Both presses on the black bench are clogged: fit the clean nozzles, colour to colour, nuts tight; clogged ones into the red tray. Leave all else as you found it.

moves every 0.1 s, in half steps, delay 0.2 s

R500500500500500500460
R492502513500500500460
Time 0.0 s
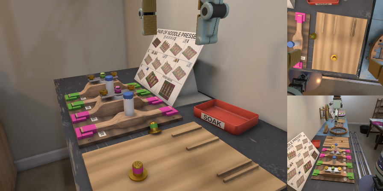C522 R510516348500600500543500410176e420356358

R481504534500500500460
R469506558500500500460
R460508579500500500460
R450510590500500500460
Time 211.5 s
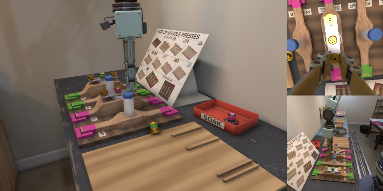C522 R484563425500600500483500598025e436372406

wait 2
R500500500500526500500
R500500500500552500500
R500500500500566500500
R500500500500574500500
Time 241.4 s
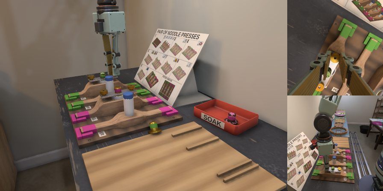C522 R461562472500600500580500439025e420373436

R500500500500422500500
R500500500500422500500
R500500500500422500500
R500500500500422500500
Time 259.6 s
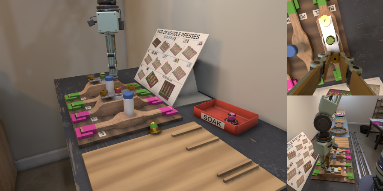C522 R461562473500600500481500598025e420373436

hold
hold
R500500500500504500500
R500500500500526500500
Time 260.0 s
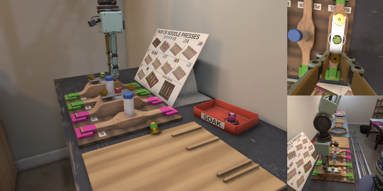C522 R461562473500600500461500592035e420373436

R500500500500550500500
R500500500500566500500
R500500500500576500500
R500500500500580500500
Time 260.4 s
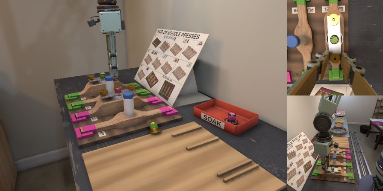C522 R461562473500600500486500599035e420373436

R500500500500578500500
R500500500500578500500
R500500500500578500500
R500500500500578500500
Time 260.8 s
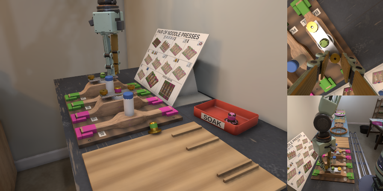C522 R461562473500600500545500589035e420373436

R500500500500578500500
R500500500500578500500
R500500500500578500500
R500500500500578500500
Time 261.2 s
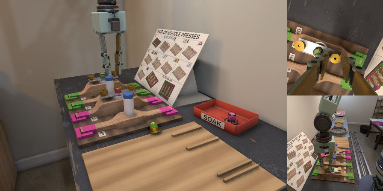C522 R461562473500600500588500547035e420373436

R500500500500578500500
R500500500500578500500
R500500500500578500500
R500500500500578500500
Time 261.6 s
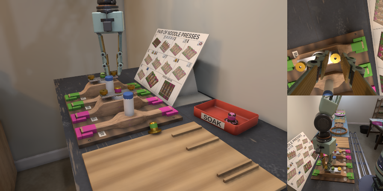C522 R461562472500600500599500488035e419373436

R500500502500578500500
R500500502500578502500
R500500500500578502500
R500500498500578500500
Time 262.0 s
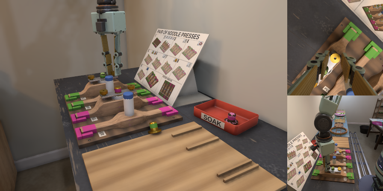C522 R461562473500600500575500434035e419373436

R500500500500578500500
R500500500500578500500
R500500500500578500500
R500500500500580500500
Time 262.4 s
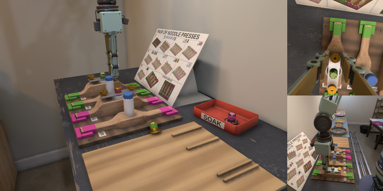C522 R461562473500600500523500403035e420373436

R500500500500580500500
R500500500500578500500
R500500500500578500500
R500500500500578500500
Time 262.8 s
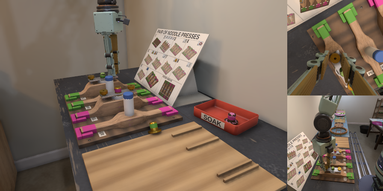C522 R461562473500600500463500407035e419373436

R500500500500576500500
R500500500500570500500
R500500500500558500500
R500500500500534500500
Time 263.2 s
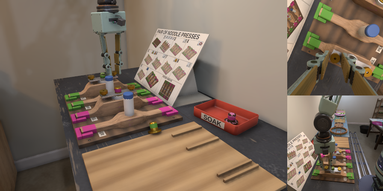C522 R461562473500600500417500444035e419373436

hold
hold
R500500500500498500481
hold
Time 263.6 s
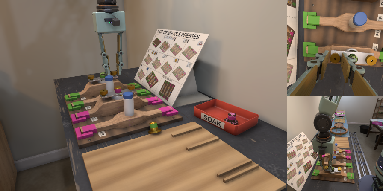C522 R461562473500600500407500463035e419373436

hold
hold
hold
hold
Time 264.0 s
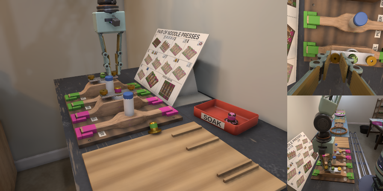C522 R461562473500600500407500462025e419373436

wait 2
R500500500500476500500
R500500500500450500500
R500500500500434500500
R500500500500426500500
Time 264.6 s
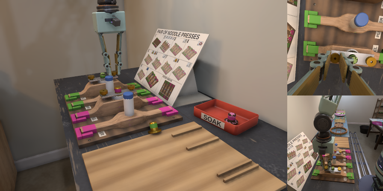C522 R461562473500600500413500451025e419373436

R500500500500424500500
R500500500500424500500
R500500500500426500500
R500500500500426500500
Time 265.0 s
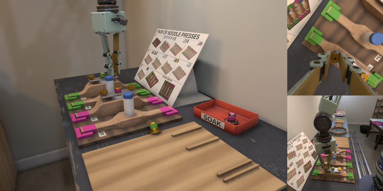C522 R461562473500600500453500412025e419373436

R500500500500424500500
R500500500500424500500
R500500500500424500500
R500500500500424500500
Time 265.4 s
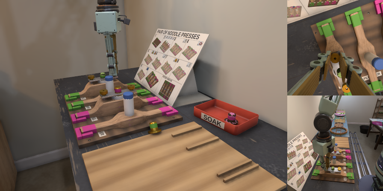C522 R461562473500600500510500400025e419373436

R500500500500424500500
R500500500500424500500
R500500500500424500500
R500500500500424500500
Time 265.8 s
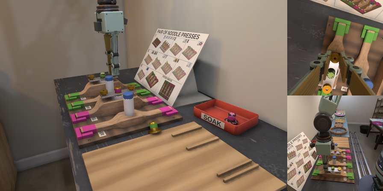C522 R461562473500600500564500423025e420373436

R500500500500424500500
R500500500500424500500
R500500500500424500500
R500500500500424500500
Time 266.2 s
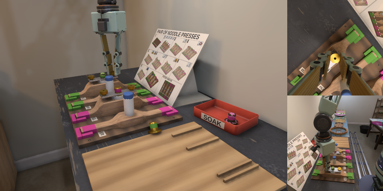C522 R461562473500600500596500472025e420373436

R500500500500424500500
R500500500500424500500
R500500500500424500500
R500500500500424500500
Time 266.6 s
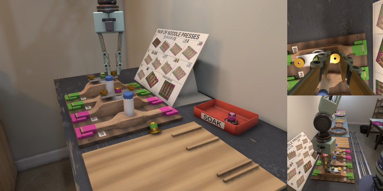C522 R461562473500600500595500530025e420373436

R500500500500426500500
R500500500500426500500
R500500500500424500500
R500500500500424500500
